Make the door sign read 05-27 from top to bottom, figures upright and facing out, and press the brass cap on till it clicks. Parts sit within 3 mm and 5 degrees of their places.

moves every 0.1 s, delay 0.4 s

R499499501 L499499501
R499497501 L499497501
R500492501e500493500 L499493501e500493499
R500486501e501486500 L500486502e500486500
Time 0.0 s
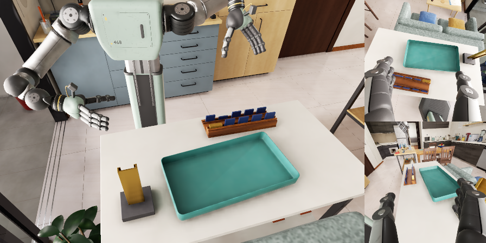C544 R429640413596526507508498400126t500425645i523574647m500574647r477574647e323643470 L554600451518578440406494465126t500576645i523426647m500426647r477426647e571569556

R499480501e501480500 L500479502e501480499
R499475502e500478499 L499475502e500477498
R500474502e500478498 L499475501e500477498
R499475501e500478498 L499475501e500477499
R499479501e501480499 L499478501e500479499
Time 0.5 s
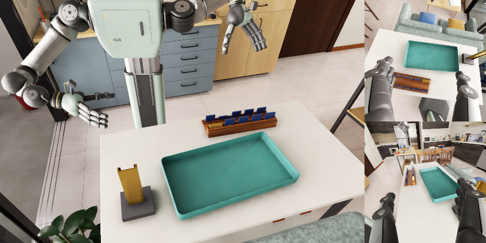C544 R429636413596526507507499400126t500425645i523574647m500574647r477574647e323640469 L554595451517578440406494465126t500576645i523426647m500426647r477426647e571565556

R499481501e501481500 L500481501e500480499
R500481501e500480500 L500481501e501481499
R500480501e500480500 L499480502e501480499
R499478501e500479499 L499478502e500479499
R499479501e500480499 L499479502e500479499
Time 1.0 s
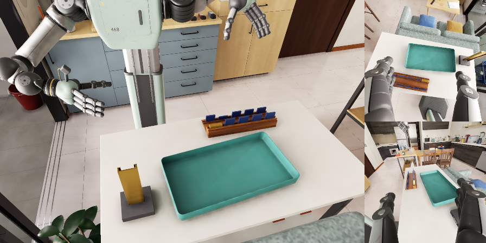C544 R429623413596526507508498400126t500425645i523574647m500574647r477574647e323628469 L554583451517578440406494465126t500576645i523426647m500426647r477426647e571553555

R499480501e501480500 L499479501e500480499
R500480502e501480500 L499480501e501480499
R500480502e500480500 L500480501e501480499
R499482501e500481500 L500482501e501481499
R499487501e500483501 L499487502e501484500
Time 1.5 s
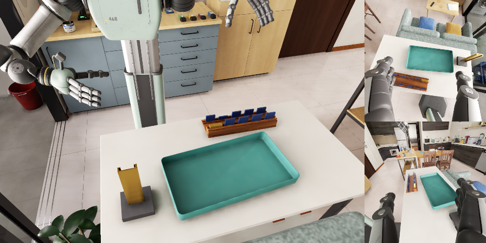C544 R429612413596526507507498400126t500425645i523574647m500574647r477574647e323617469 L554572451517578440406494465126t500576645i523426647m500426647r477426647e571542556

L499494502
R499498501
L499499501
hold
hold
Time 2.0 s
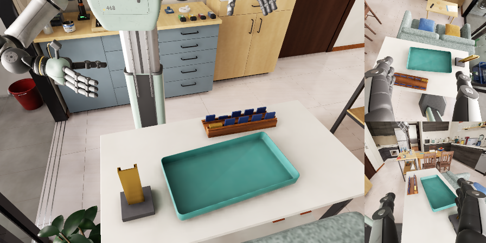C544 R429603413596526507508499400126t500425645i523574647m500574647r477574647e323606469 L554563451517578440406494465126t500576645i523426647m500426647r477426647e571532556

hold
Li500496498r500496498
Li500487494r500487494
Li500481490r500481490
Li500477485r500477485
Li500482487r500482487
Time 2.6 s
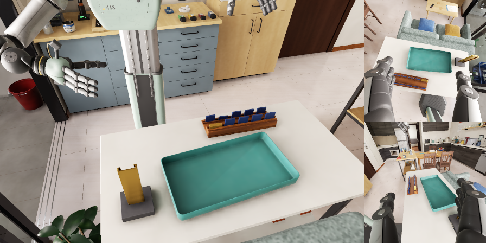C544 R429603413596526507508499400126t500425645i523574647m500574647r477574647e323606469 L554563451517578440406494465126t500576645i523426647m500426647r477426647e571532556

Li500489492r500489492
hold
hold
L502507503501498505500t500499500m500502500e496498505
L505517505503494510500t500495500m500505500e492495512
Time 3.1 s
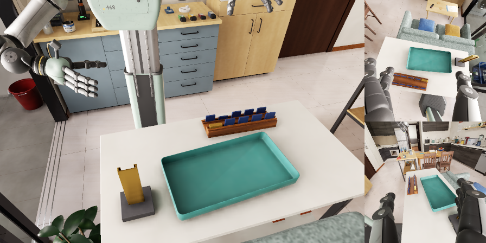C544 R429603413596526507507499400126t500425645i523574647m500574647r477574647e323606469 L554563451517578440406494465126t500576645i523400631m500426647r477400631e571532556

L509527507506490516500t500492500m500508500e489492514
L513536510508488520500t500490500m500510500e493499510
L516541514510486521500t500490500m500510500e499506506
L517544517511484521500t500491500m500510500
L518545522511484520500t500493500m500511500
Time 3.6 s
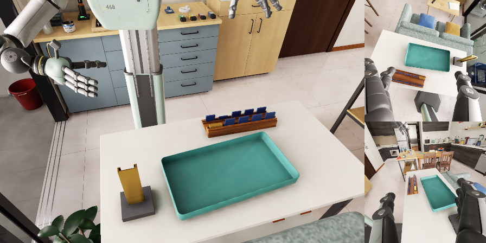C544 R429603413596526507508499400126t500425645i523574647m500574647r477574647e323606470 L555568452512582444410486459125t500573645i523399630m500430647r477399630e569531559

L517544525510485517500t500494500m500511500
L517544528510484515500t500494500m500511500
R499499502 L517541529510485512500t500493499m500511500
L517541529510486511500t500492499m500511500
L517542529510487510500t500492499m500512500
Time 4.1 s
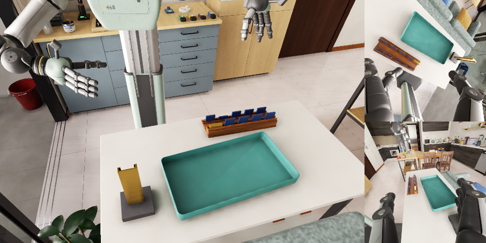C544 R429603412596526507507499400126t500425645i523574647m500574647r477574647e323606470 L564593461491591460436464432097t500560646i523399630m500446647r477399630e567533563

L518542528509487508500t500492500m500512500e503506498
L518542528509487507500t500491500m500512500e505509497
L517542527508488507500t500491500m500512500
L518543527508488506500t500491500m500512500
L518542526508488505500t500491500m500507500
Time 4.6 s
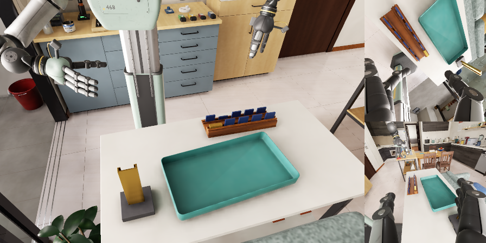C544 R429603413596526507507499400126t500425645i523574647m500574647r477574647e323606469 L573617477478594473466466412070t500550645i523399630m500462647r477399630e566534566

L518543525508489505500t500490500m500506500
L518544524508489505500t500488500m500504500e512514485
L519544522508489504500t500488500e513517483
L517537518506491502500t500488500e511514482
L513531515505493502500t500497499m500505498e509512485
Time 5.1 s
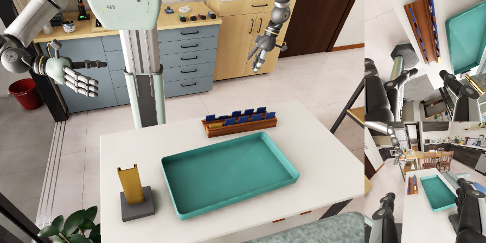C544 R429603413596526507507498400126t500425645i523574647m500574647r477574647e323606470 L583640491470594481491477403043t500539645i523399630m500478647r477399630e569538562

L508521510504495501500t500489497i500501501m500518493r500501501
L505512506502497500500t500497500i500499499m500499500r500499499
L502504504501499500500t500496501m500495502
Lt500499501
Li500498498r500498498
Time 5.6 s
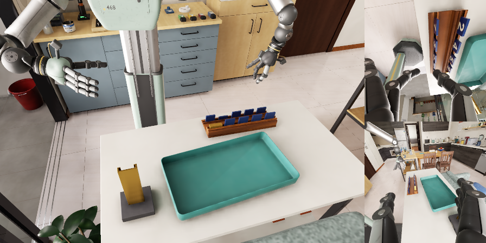C544 R429603413596526507507499400126t500425645i523574647m500574647r477574647e323606469 L592662501466593487509489401025t500525645i523399630m500483646r477399630e575546554

L499499500
L500500501
L503506501501498500500
L506513501502497501500i500497497r500497497
L511522495503496502500
L516529488504495502500
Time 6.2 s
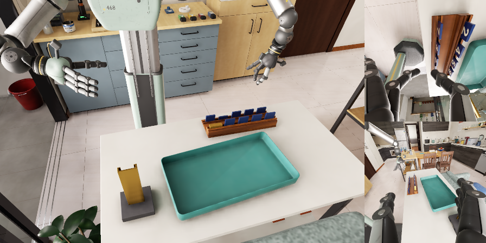C544 R429603413596526507507499400126t500425645i523574647m500574647r477574647e323606469 L593664502466593488511491401022t500521645i523399631m500482647r477399631e577547551

L518533481504494501500
L517533478503495501500
L513529478502497500500
L507524483501498499500
L502518492
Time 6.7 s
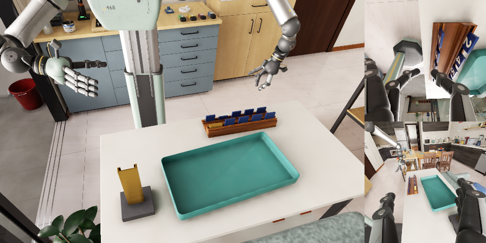C544 R429603413596526507507498400126t500425645i523574647m500574647r477574647e323606469 L598673499464593490517496402022t500521645i523399631m500482647r477399631e581553541

L499513499
L499506502500500500500
L499501501
hold
hold
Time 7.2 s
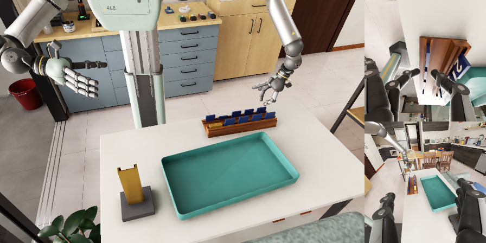C544 R429603412596526507508499400126t500425645i523574647m500574647r477574647e323606470 L605689489463593491522500403022t500521645i523399631m500482647r477399631e584562521

hold
hold
L499498502
L498497502
hold
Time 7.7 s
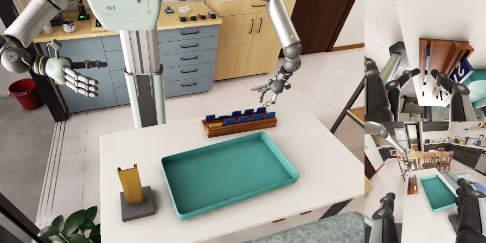C544 R429603413596526507507499400126t500425645i523574647m500574647r477574647e323606469 L605691489463592491522500403022t500521645i523399631m500482647r477399631e584563519

hold
hold
L500503499
L501507498t500498500i500498498m500502500r500498498
L501512498500499500500t500495500m500505500
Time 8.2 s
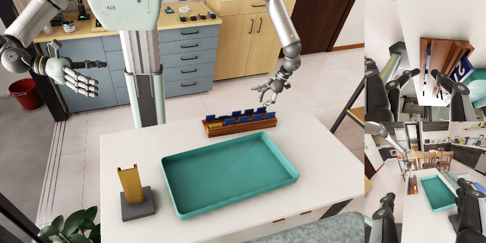C544 R429603413596526507508499400126t500425645i523574647m500574647r477574647e323606469 L605690490463593491522500403022t500521645i523399631m500482647r477399631e584563520

L501516498m500505500
L500515499t500495500m500506500
L499511501t500495500m500506500
L498505502t500495500m500506500
Lt500495500m500506500
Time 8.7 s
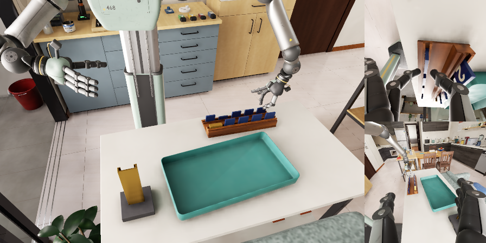C544 R429603413596526507507499400126t500425645i523574647m500574647r477574647e323606469 L605695488463592491523500403017t500518645i523400631m500484647r477400631e584565516

Lt500497500m500501500
L499499500t500490496i500499499m500516492r500499499
Lt500481489i500502501m500531480r500502501
Lt500473483i500505504m500540470r500505504
L500498501t500474484i500506505r500506504
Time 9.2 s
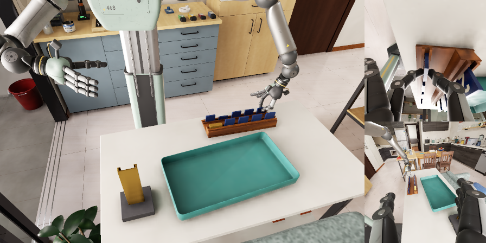C544 R429603413596526507508498400126t500425645i523574647m500574647r477574647e323606470 L605699488463592491523500403005t500513645i523400632m500490648r477400632e584568511

L500495501i500504503m500539472r500504503
L499490501i500503502r500503502
L499479500i500503502
L498468499
L491461494t500475486i500503502m500540472r500499499
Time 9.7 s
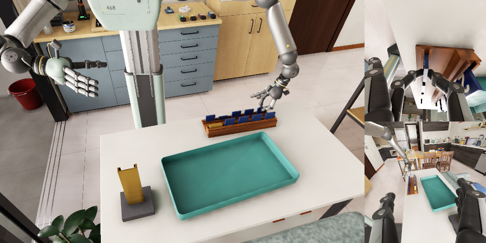C544 R429603413596526507508499400126t500425645i523574647m500574647r477574647e323606469 L606699488463593491523500403001t500510644i523407638m500492646r477409638e584568511

L481458487
L470465478501500500500
L462475470
L459483465501500501500
L459485465
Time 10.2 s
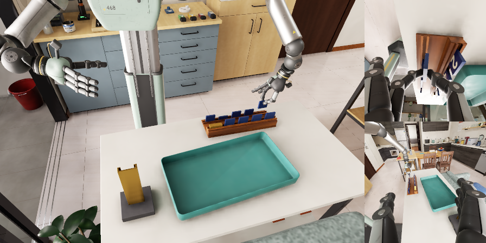C544 R429603413596526507508499400126t500425645i523574647m500574647r477574647e323606470 L603684486463593490523499403001t500510644i523411640m500492646r477414642e584562522

L459485466
L458484466
L458485467501500500500
L458485467
L457484465500500501500
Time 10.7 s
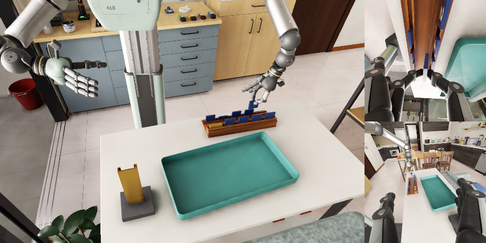C544 R429603412596526507508499400126t500425645i523574647m500574647r477574647e323606469 L583672468463593492523501403001t500510644i523412641m500492646r477416643e584559528

L458484466
L459485466501500501500
L460485467
L459484466
L459485467
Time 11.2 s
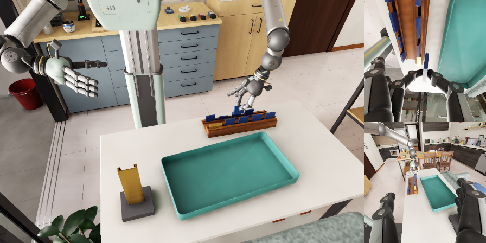C544 R429603413596526507508499400126t500425645i523574647m500574647r477574647e323606469 L561664449463593493523502403001t500510644i523412641m500492646r477416643e584560520

L458485468
L458484467500500500500e491499457
L458484466501500500500
L459484466
L458485467
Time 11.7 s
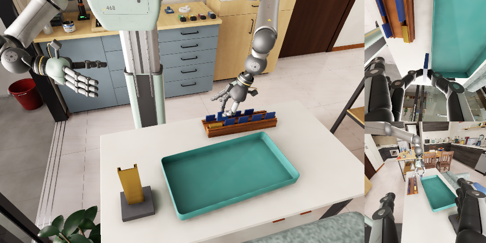C544 R429603413596526507508499400126t500425645i523574647m500574647r477574647e323606469 L539657429462592494523503403001t500510644i523412641m500492646r477416643e583562503

L459485467
L459485467
L460485468500500501500
L459484467501500501500
L458484466
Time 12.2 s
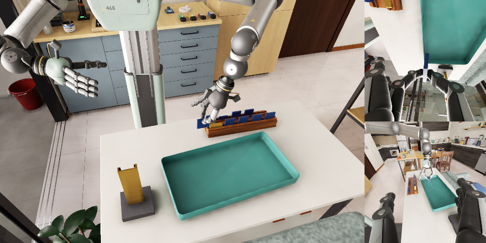C544 R429603412596526507508499400126t500425645i523574647m500574647r477574647e323606470 L517649410462593495523504403001t500510644i523412641m500492646r477416643e576562480

L458484466
L459485467e460491464
Re501500499 L460485468
L460485468500500500500e453491468
L460486468
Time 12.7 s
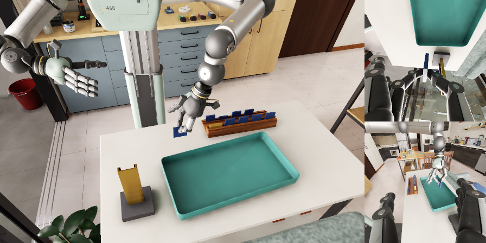C544 R429603413596526507507499400126t500425645i523574647m500574647r477574647e323606470 L495641390462592496523506403001t500510644i523412641m500492646r477416643e561560458

L460486466
L460494468500500500500
L463497470
L471502476
L479503483
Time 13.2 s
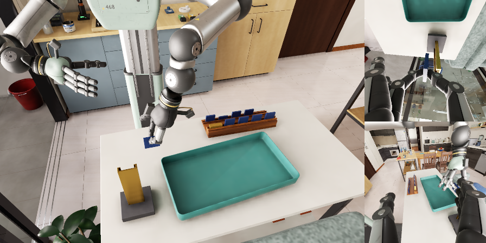C544 R429603413596526507508498400126t500425645i523574647m500574647r477574647e323605470 L473633371462592497523507403001t500510644i523412641m500492646r477416643e538555440

L488502491
L496500497
L500500500
hold
hold
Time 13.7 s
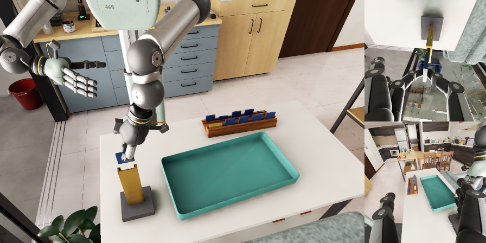C544 R428603412596526507508499400126t500425645i523574647m500574647r477574647e323606470 L456633357461592498523507403001t500510644i523412641m500492646r477416643e507554430

hold
hold
hold
L502499504
L503500505
L503500505
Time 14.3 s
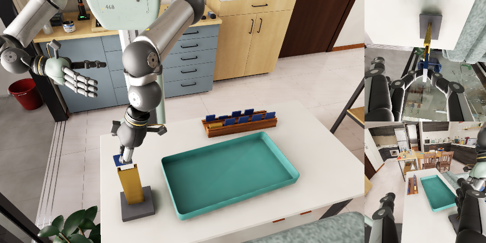C544 R428603413596526507508499400126t500425645i523574647m500574647r477574647e323606470 L456633355461592497523507403001t500510644i523412641m500492646r477416643e502555430

hold
hold
hold
L502505504
L503510505500501500500
L502512504
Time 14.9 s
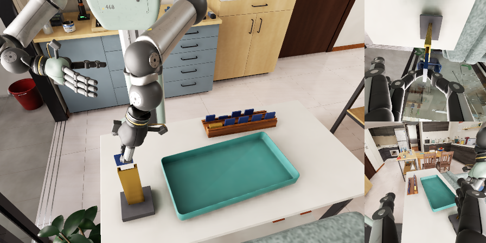C544 R428603413596526507508499400126t500425645i523574647m500574647r477574647e323606470 L456634356462592497523507403001t500510644i523412641m500492646r477416643e504555430

L501512503t500476486m500540470
L501510503
L501508503
L501509503
L501511503
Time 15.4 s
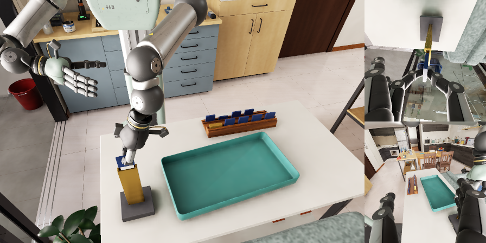C544 R428603413596526507508499400126t500425645i523574647m500574647r477574647e323606470 L457637357462592498522507403001t500510644i523412641m500492646r477416643e504557430

L501510503
L501508503
hold
L501501503
L501499503
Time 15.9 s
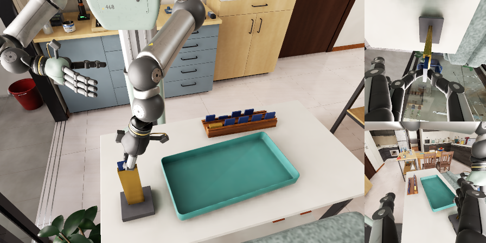C544 R428603413596526507508498400126t500425645i523574647m500574647r477574647e323606470 L457644356462592498522507403001t500510644i523412641m500492646r477416643e503560430

hold
hold
hold
hold
L501498503
hold
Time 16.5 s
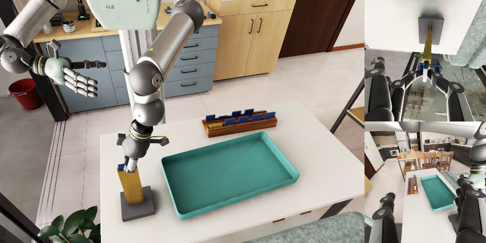C544 R428603413596526507508499400126t500425645i523574647m500574647r477574647e323606470 L457646356462592498522507403001t500510644i523412641m500492646r477416643e502562430

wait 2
Lt500487494m500523488r500498499
L501498503t500500499m500501500r500499500
Lt500501500m500499500
hold
Lt500500499m500500499r500501500
Lt500501500i500499499m500500499r500499500
Lt500505500i500497498m500495499r500497498
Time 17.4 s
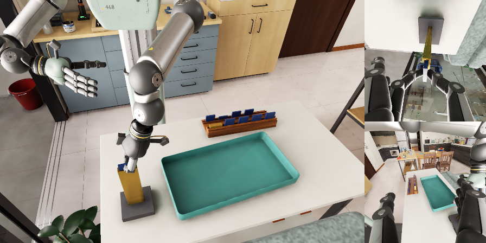C544 R428603413596526507508499400126t500425645i523574647m500574647r477574647e323606470 L457646356462592498522507403004t500512644i523412641m500490647r477416643e502562430

Lt500510501i500491494m500491500r500489493
Li500490493m500492500r500486490
Lt500505501i500492494m500496501r500487490
L503497504t500501500i500494495m500499500r500491493
L505494506i500495496r500493494
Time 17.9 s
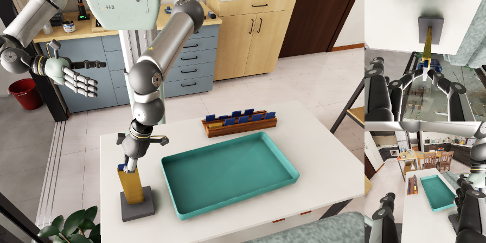C544 R428603413596526507508499400126t500425645i523574647m500574647r477574647e323606470 L457645356462592498522507403010t500515644i523411640m500487646r477414642e502562430

L512489511t500499500r500496497
L521485517i500496497r500497498
L533489524
L541498530
L546505533
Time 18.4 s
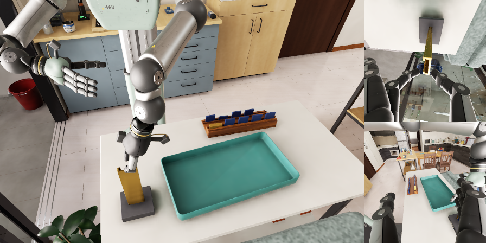C544 R428603412596526507508499400126t500425645i523574647m500574647r477574647e323606470 L458644357462592498522507403022t500521645i523400632m500481646r477399631e504561430

L546508533500500501500i500498498
L545509533
L544508533500500500500
L544508533
L545508533499500500500
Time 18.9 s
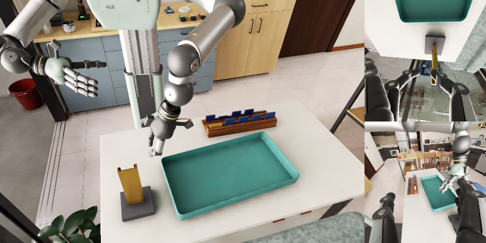C544 R429603413596526507508498400126t500425645i523574647m500574647r477574647e323606470 L477642372462592497523506403021t500520645i523399631m500481646r477398629e534560438

L545508533
L544508533
L545509533
L545509532499501500500e525497533
L545509533
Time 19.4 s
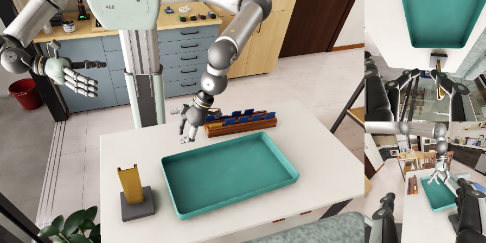C544 R429603413596526507508499400126t500425645i523574647m500574647r477574647e323605470 L502647390462592496523505403021t500520645i523399631m500481646r477398629e559563456

L544508533
L544508533
L544508532
L544508532499500499500
L545509533
